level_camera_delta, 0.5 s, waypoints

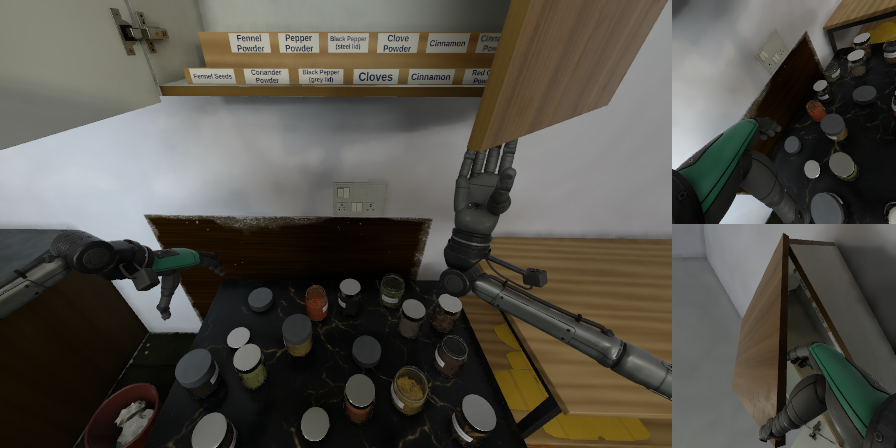R 238 122 346, -18 -95 -24, 40 -29 87, 96, tips 15 -13 123, 20 103 124, 4 107 125, -13 107 121, -28 104 102. L -304 445 363, 0 100 0, -47 0 -88, 96, tips 15 20 118, 21 -114 119, 4 -114 121, -13 -114 117, -28 -111 97. Base. Head 0 36. Camera 1490, 0 59 81, 100 0 0

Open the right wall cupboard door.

R614499451495561494500t500500500i501491502m500500500r500500500l500499500 L500500500500500500500t500500500i500500500m500500500r500500500 B500500500
